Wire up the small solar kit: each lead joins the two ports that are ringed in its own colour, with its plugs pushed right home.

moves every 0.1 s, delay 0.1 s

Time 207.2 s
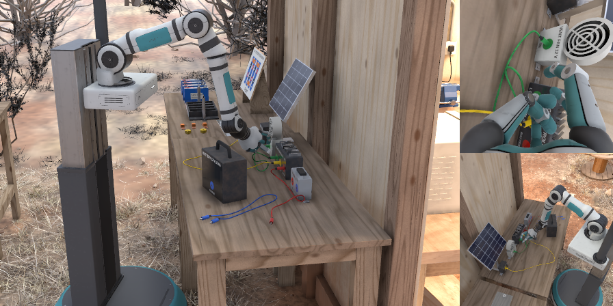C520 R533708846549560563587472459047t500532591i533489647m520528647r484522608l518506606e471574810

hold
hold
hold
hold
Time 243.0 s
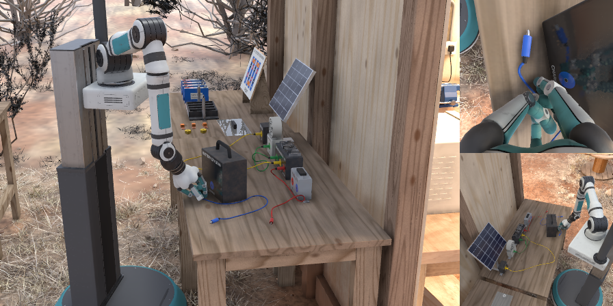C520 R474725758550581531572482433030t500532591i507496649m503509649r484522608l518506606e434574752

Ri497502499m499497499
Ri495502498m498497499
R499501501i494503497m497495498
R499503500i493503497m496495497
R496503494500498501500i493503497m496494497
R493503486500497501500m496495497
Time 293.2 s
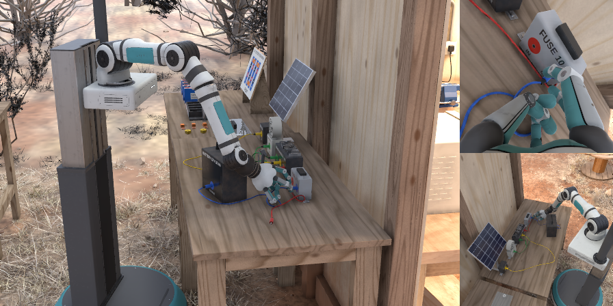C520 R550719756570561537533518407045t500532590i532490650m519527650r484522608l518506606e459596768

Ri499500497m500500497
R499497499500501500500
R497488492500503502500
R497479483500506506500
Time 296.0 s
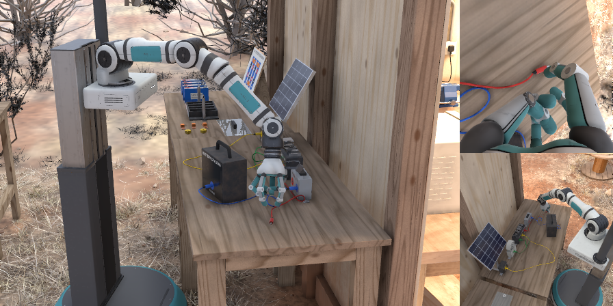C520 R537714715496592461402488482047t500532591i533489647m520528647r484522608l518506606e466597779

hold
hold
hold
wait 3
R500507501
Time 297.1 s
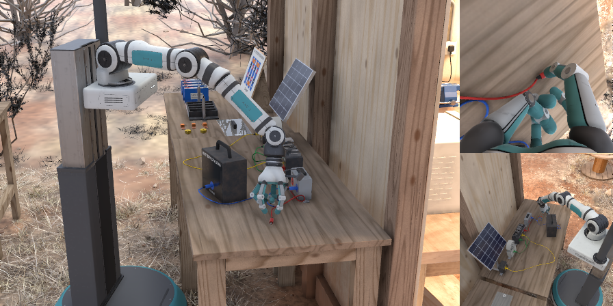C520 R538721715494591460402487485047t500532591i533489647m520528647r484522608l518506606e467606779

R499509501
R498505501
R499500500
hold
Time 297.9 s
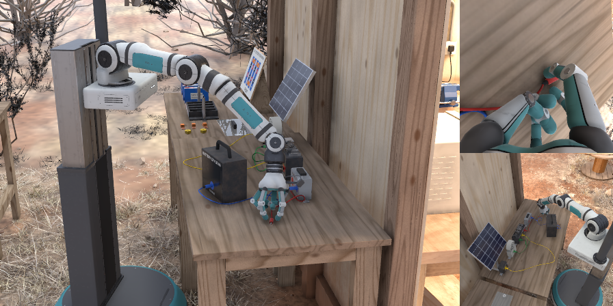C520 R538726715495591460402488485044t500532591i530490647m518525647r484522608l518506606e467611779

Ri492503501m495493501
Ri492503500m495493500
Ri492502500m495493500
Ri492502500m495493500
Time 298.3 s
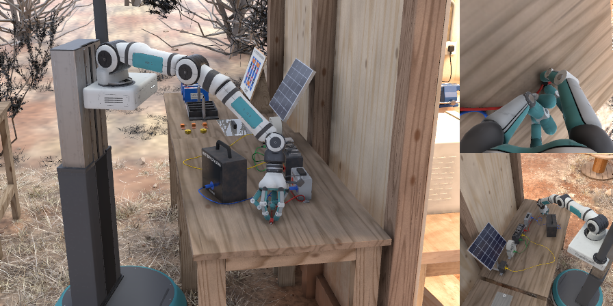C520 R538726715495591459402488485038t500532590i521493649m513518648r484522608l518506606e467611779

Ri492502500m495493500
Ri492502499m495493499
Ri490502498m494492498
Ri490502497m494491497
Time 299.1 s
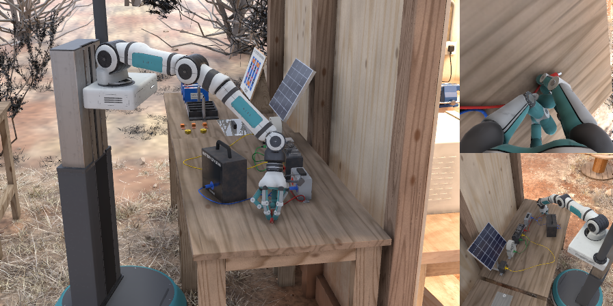C520 R538725714495591459402488485034t500532590i514495650m509513650r484522608l518506606e467610779

hold
hold
hold
R498502501
hold
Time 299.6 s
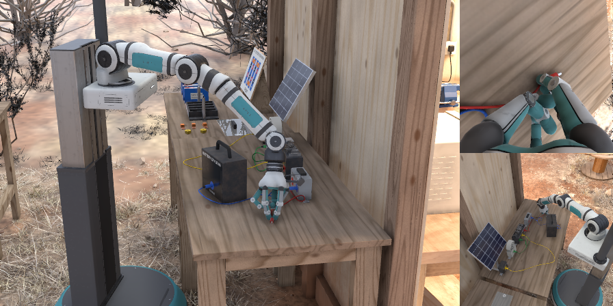C520 R538725714495591459402488485034t500532591i513495650m508513650r484522608l518506606e467611779

R498501501
R498500501
hold
R499499501m497494498
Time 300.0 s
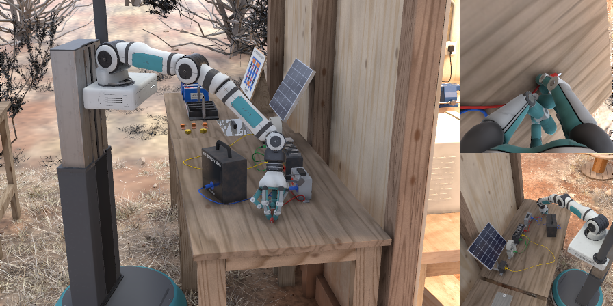C520 R538725714495591459402488485032t500532590i512494650m507511650r484522608l518506606e467610779

R499498501
R499496501m497494498
R498494500
R499489500i496503499
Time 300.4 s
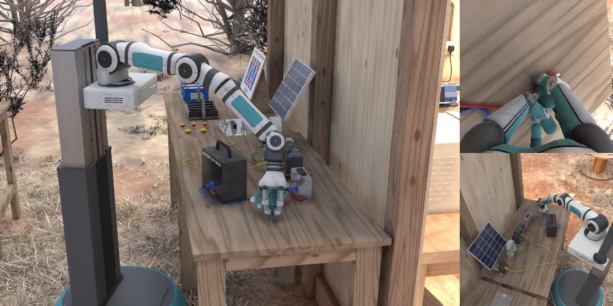C520 R538725714495591459402487485031t500532590i511493649m505510649r484522608l518506606e467609779

R499486500i495503498
R499489501i495503498m499495499
Ri495503498
hold
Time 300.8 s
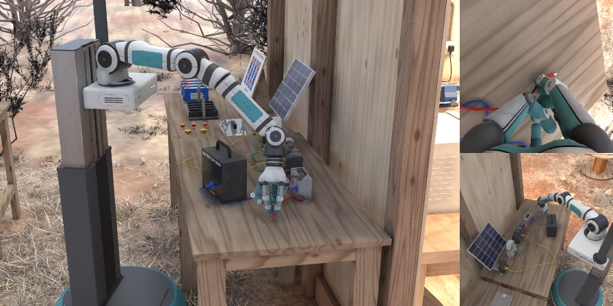C520 R538720714495591459402488485030t500532591i508492649m503509649r484522608l518506606e467605779

hold
R499504500
R499508500
R498509500
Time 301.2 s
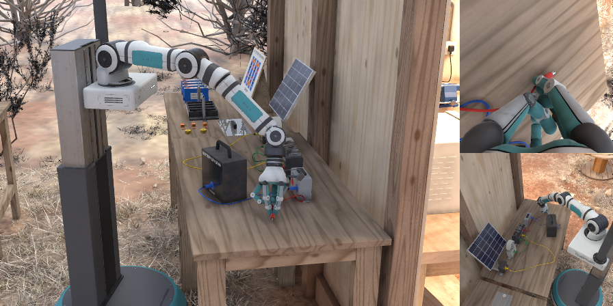C520 R538721714495591460402488485029t500532590i507492649m502508649r484522608l518506606e467606779

R499507500
hold
hold
hold
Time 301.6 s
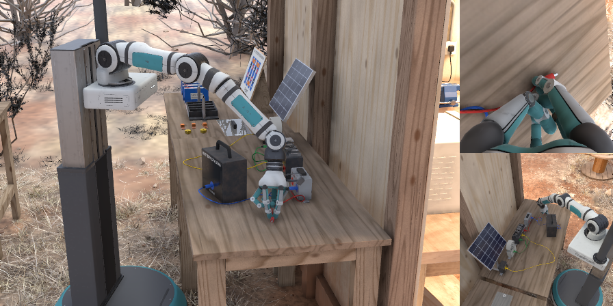C520 R538724714495591460402488485029t500532591i506492649m502508649r484522608l518506606e467609779

hold
Ri508498501m505506502
Ri509500501m506506502
Rm506506502
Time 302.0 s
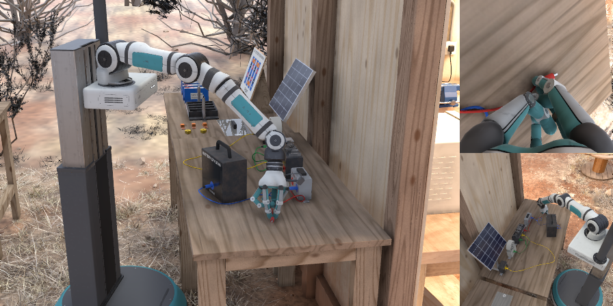C520 R538724714495591459402488485029t500532590i506492649m502508649r484522608l518506606e467609779

Ri508499501m506506501
Ri508498500m506506501
Ri508499500m506506501
Ri509499500m506506500
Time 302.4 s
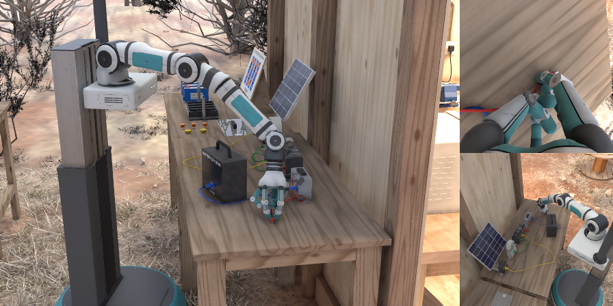C520 R538724714495591460402488485036t500532591i517492649m510515651r484522608l518506606e467609779

Ri509499499m505506500
Ri508499499m505507500
Ri508499499m505507499
Ri507499498m505507499
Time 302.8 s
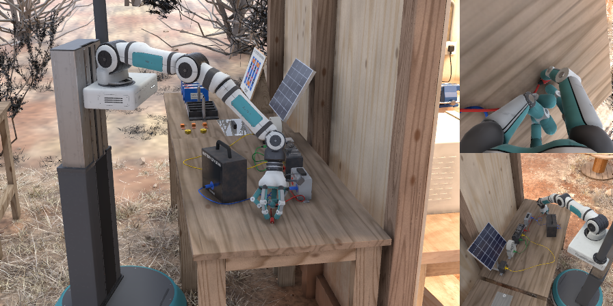C520 R538724714495591460402488485041t500532590i526491648m516522651r484522608l518506606e467609779

Rm505506499
R499500501m504505498
R500503503500501500500m502502498
R500506504m500500497
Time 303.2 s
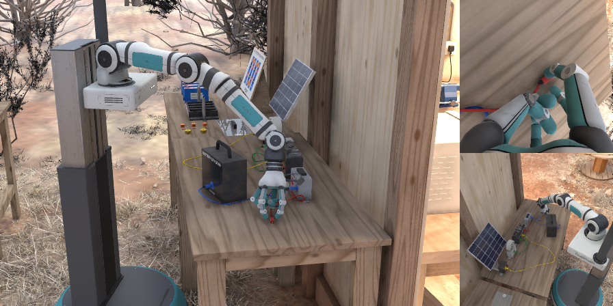C520 R538724714495591460402488485047t500532591i533490646m521529650r484522608l518506606e467609779

R500504503m499498498
R499501502
R499499501
hold
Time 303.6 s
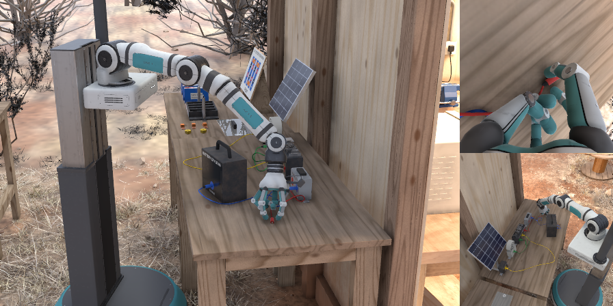C520 R539727715494591460402487486047t500532590i533489646m521528647r484522608l518506606e467611780

Ri492502501m494491500
Rm495493501
Ri492502501m495493501
Ri492503501m495493501
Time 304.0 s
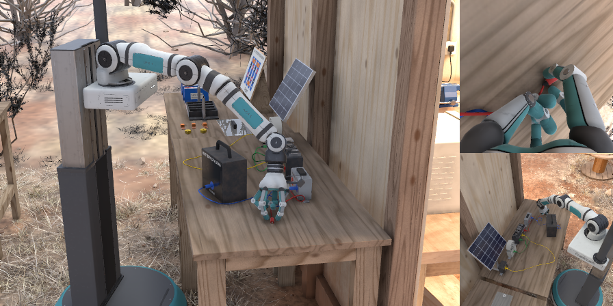C520 R539726715494591460402487486043t500532590i529491647m517523648r484522608l518506606e467612780

Ri492503501m495493500
Ri492503500m495493500
Ri492503500m495494500
R499501501501501500500i492502500m494494500
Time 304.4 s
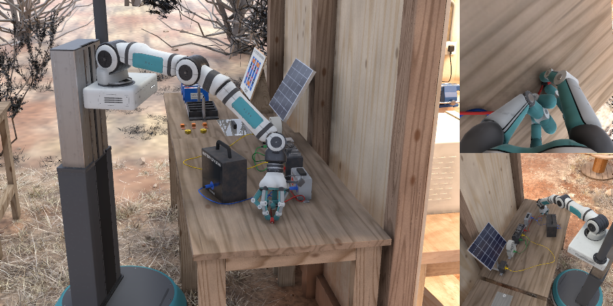C520 R539726715494591459402487486039t500532591i521493649m514518649r484522608l518506606e467611780

Ri492502499
Ri491502499m493492498
Ri490502497m493491497
Ri493501498m494492497
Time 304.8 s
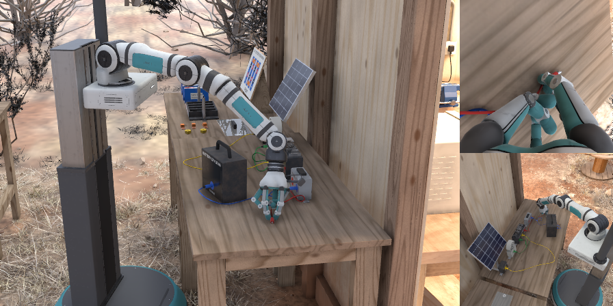C520 R539725715494591460402487487037t500532590i516495650m512517651r484522608l518506606e467612780

Rm496495498
hold
hold
hold
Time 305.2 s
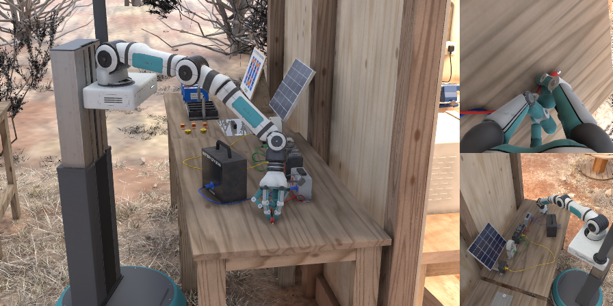C520 R539725715494591459402487487036t500532591i513495650m510515651r484522608l518506606e467612780

R497503501
R497502501
R498501501
R498501501m496495498
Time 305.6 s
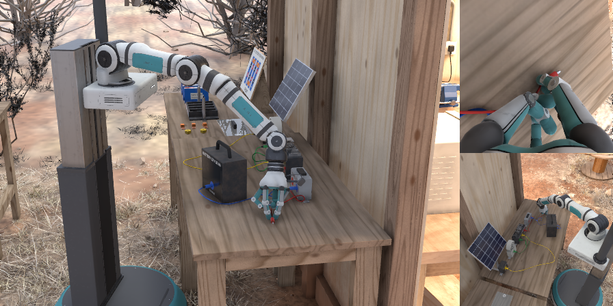C520 R539725715494591460402487487035t500532590i513495650m510515651r484522608l518506606e467611780

R498500501
Ri497501499m496494498
R498499501i497502499m496495498
R498497501i496502499m496495498
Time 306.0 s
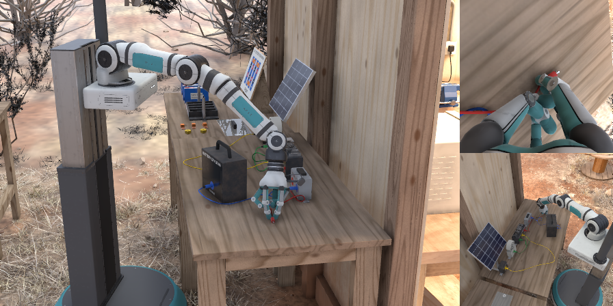C520 R539725715494591460402487487034t500532591i511494649m508513651r484522608l518506606e467611780

R499495500i495503498
R499489500m498496499
R499486500
R499489500i497502499m499496499
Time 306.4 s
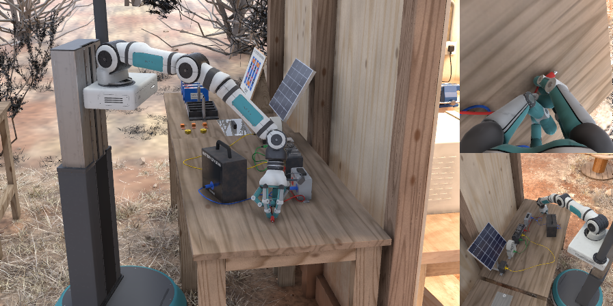C520 R539723715494592460402487487032t500532590i508494649m505512650r484522608l518506606e467608779

Rm498495498
Ri497502500
hold
hold
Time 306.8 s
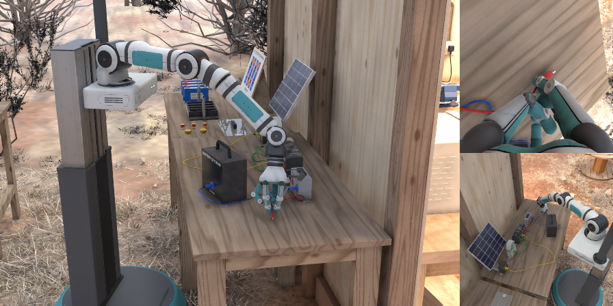C520 R539720715494592460402487487031t500532591i506494648m504511650r484522608l518506606e467606779

hold
hold
R498487504502494499500
R499476509504486498500
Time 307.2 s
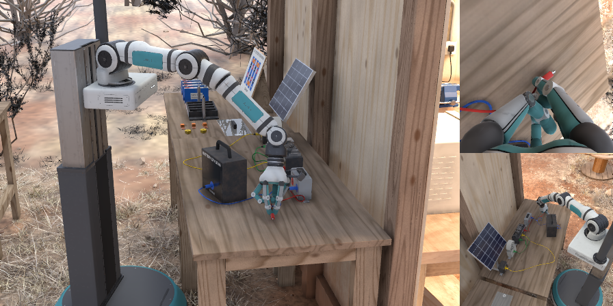C520 R539721715494592460402487487031t500532590i505494649m503511650r484522608l518506606e467606779

R500470514506478495500
R499473518507472493500
R499474520505471492500
R499478521503472492500
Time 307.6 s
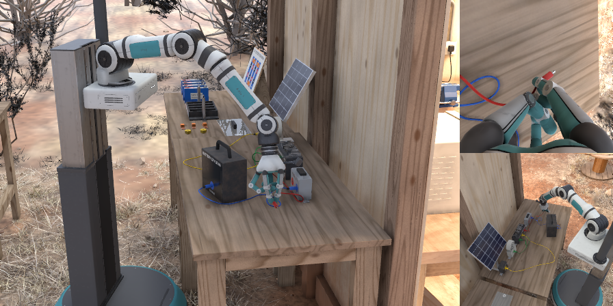C520 R539710721511594468410496457031t500532590i505494649m503511650r484522608l518506606e464585779

R500480524501472494500
R502481528498471496500
R508485532497471502500
R516490532496471509500
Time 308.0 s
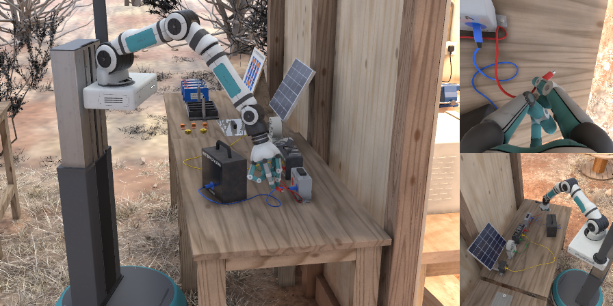C520 R540701732531593478436503423031t500532591i505494649m503510650r484522608l518506606e459570781

R517499534498472511500
R510507535502474510500
R501512536506476506500
R496513537509478502500
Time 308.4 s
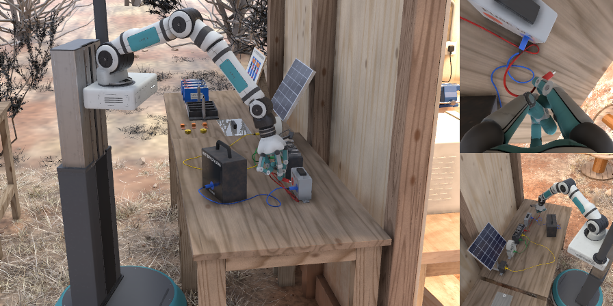C520 R546701747525596488473495404031t500532590i505494649m503510650r484522608l518506606e462571786

R494513536510480498500
R494512534510481494500
R495512529508483491500
R496511523506485489500
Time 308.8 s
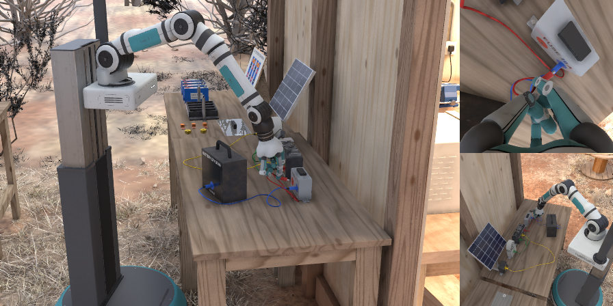C520 R544707763527596508504508400031t500532591i505494649m503510650r484522608l518506606e463572787

R497511516503488488500
R498512510501490488500
R498513505499493490500
R500514501498496492500
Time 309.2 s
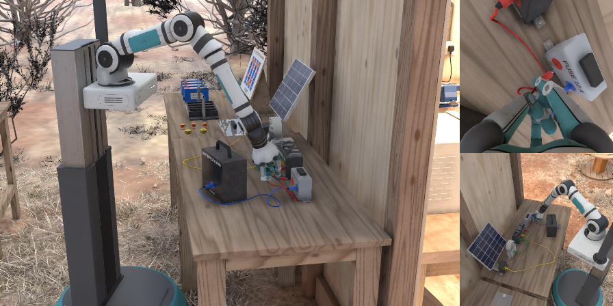C520 R544712771540590520524511403031t500532590i505494649m503510650r484522608l518506606e463574785

R500510499498498495500
R500504499
hold
hold
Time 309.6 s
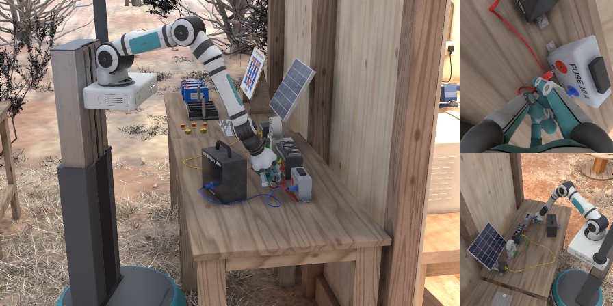C520 R544716771546587519528507404031t500532591i505494649m503510650r484522608l518506606e464577784

hold
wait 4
R501498500
R503497500
R504498501
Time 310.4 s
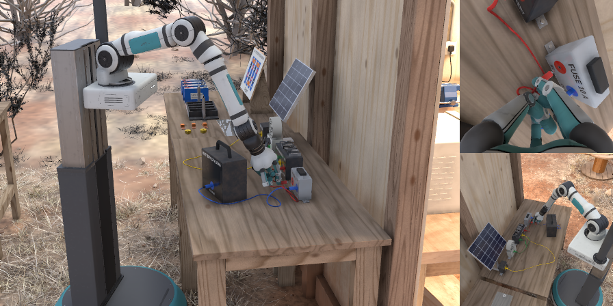C520 R545716771546587519528507404031t500532591i505494649m503510650r484522608l518506606e464577784

R504498501
R504499501
R504499500
R503499500
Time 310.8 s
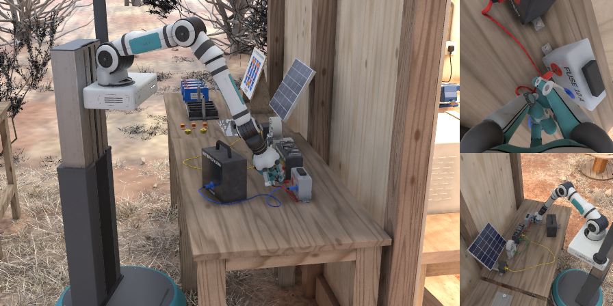C520 R547716772546587519528507404031t500532590i505494649m503510650r484522608l518506606e465578785

R503498501500500499500
R504499501500500497500
R504499501501499495500
R504500501501498491500
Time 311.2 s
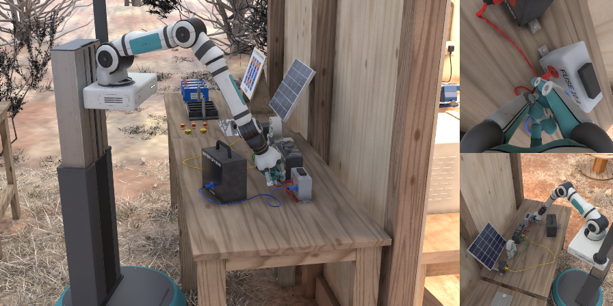C520 R549716772548586520528506404030t500532591i503494648m501510649r484522608l518506606e465578785

R504500500501497487500i500503500m502497500
R505500500501497487500i502503501m501496500
R506499499501497489500i505503502m499495499
R505499500500498493500i507502503m501496499
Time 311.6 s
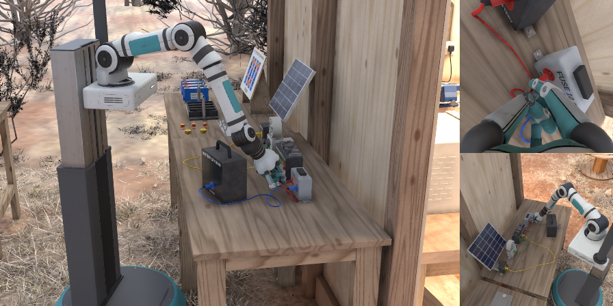C520 R550716772560577523533503406030t500532591i498492646m497509648r484522608l518506606e465581782

Ri510502504m503499501
Ri511502505m505501502
hold
R502498500
hold
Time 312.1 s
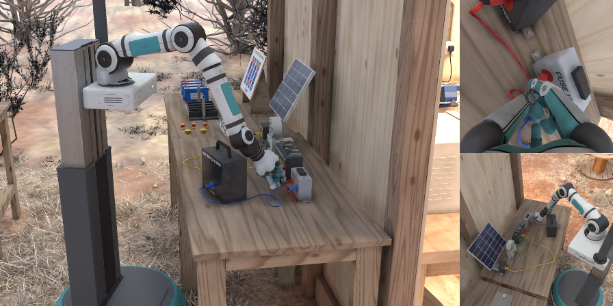C520 R551716772562574524534502406030t500532590i497491645m495508647r484522608l518506606e465582781

hold
R499499500
R497499500
Rm502499501
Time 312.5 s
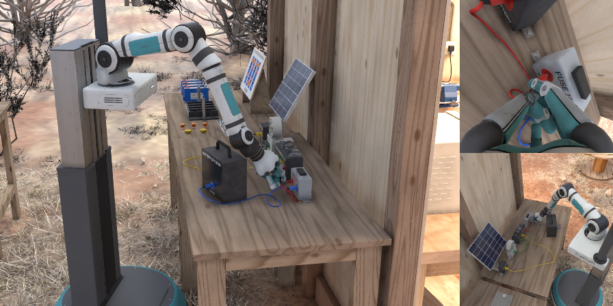C520 R551716772562574524534502406029t500532591i499492646m496508648r484522608l518506606e465582781

Ri507502503m498496498
Rm496494497
Ri506503503m496494496
Rm496494497
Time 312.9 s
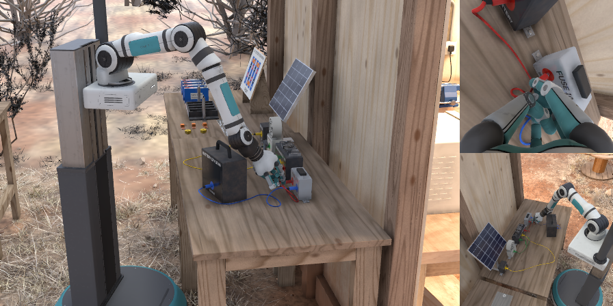C520 R550716772563574524534502406029t500532590i500492646m497508648r484522608l518506606e464582781

Ri508497502m505506502
Ri509501502m509504502
Ri510503502m511502503
Ri510503502m509504502
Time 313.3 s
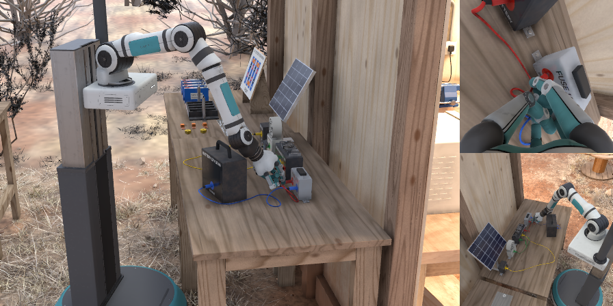C520 R550716772563574524534501406030t500532591i503491647m498509648r484522608l518506606e464582781

Ri508498501m507505501
Ri507496501m504507501
R498499500i508496500m504507501
Ri509499500m505506500
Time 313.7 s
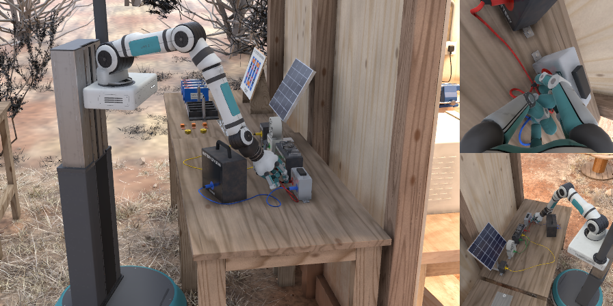C520 R551716772563574524534501406033t500532590i514491649m507513650r484522608l518506606e464582781

Ri509501500m507506500
Ri509501500m507505500
Ri509500499m506506500
Ri508498499m506506499
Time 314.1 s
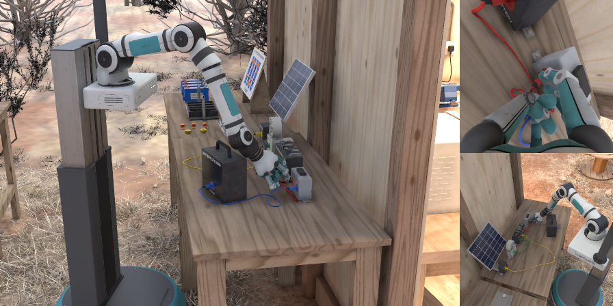C520 R550716772563574524534501406040t500532591i523491649m513520650r484522608l518506606e464582781

Ri508498499m505506499
R499497500500499502500m505506499
R499492498499498506500i503499499m503504498
R500489497498497509500m501501498
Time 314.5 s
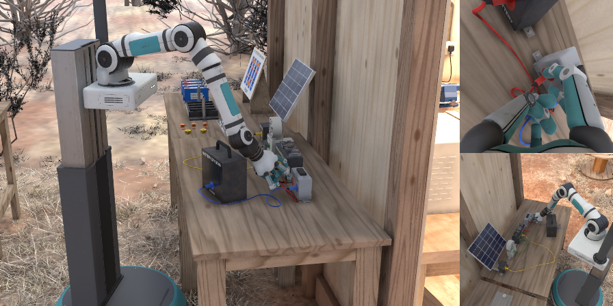C520 R550716772562575524535502406045t500532590i532489647m519527649r484522608l518506606e464582781

R500488496498496510500
R501488496498496510500m500500499
R500488497499496510500
R500489497499496510500
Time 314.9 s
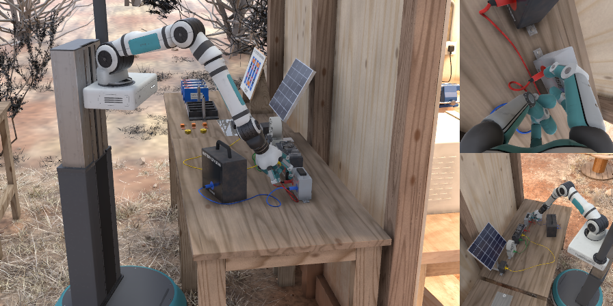C520 R550711770550583525539504408046t500532591i533489647m520528647r484522608l518506606e464578782

R500491497499497509500
R499494498499498506500
hold
hold
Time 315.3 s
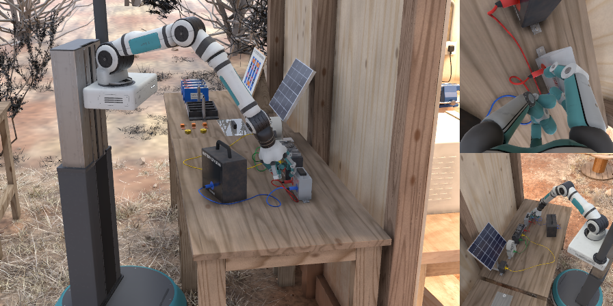C520 R550708769538589526543508410046t500532590i533489647m520528647r484522608l518506606e464577784

hold
R499499500
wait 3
R496506502500501498500
R494514504500501496500
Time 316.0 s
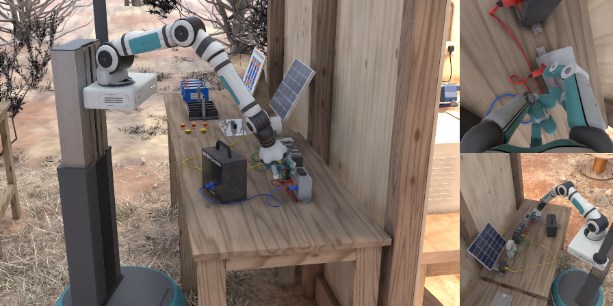C520 R550708769538589525543508410046t500532591i533489647m520528647r484522608l518506606e464577784

R493518505500501495500
R494517505500502495500
R494516505501502496500
R495512504501501496500
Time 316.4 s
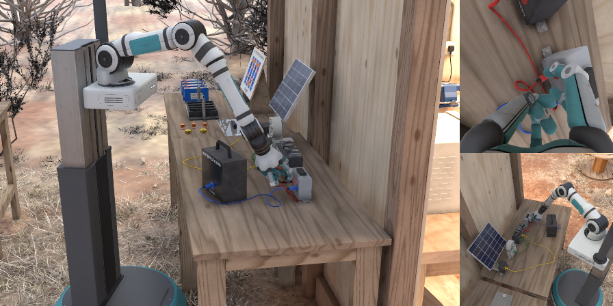C520 R548716771544586525541505409046t500532590i533489647m520528647r484522608l518506606e465580783

R496507502
hold
hold
Ri492503501m495492501
Rm495493501
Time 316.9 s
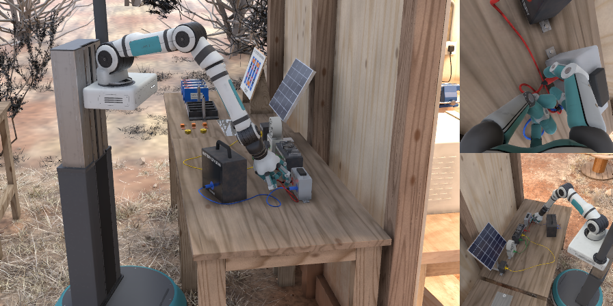C520 R547719772547585525541505409046t500532591i533489647m520528647r484522608l518506606e465582782

Ri492503501m495493501
Ri492503501m495493501
Ri492503500m495493500
Ri492503500m495493500
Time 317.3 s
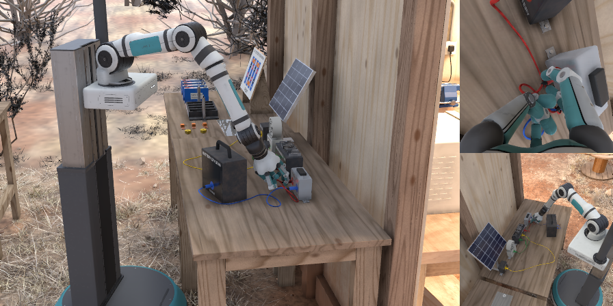C520 R547719772547585525541505409040t500532590i525492648m515521648r484522608l518506606e465582782

Ri492502500m495493500
Ri492502500m495493499
Ri492503499m495493499
Ri492504499m495493499
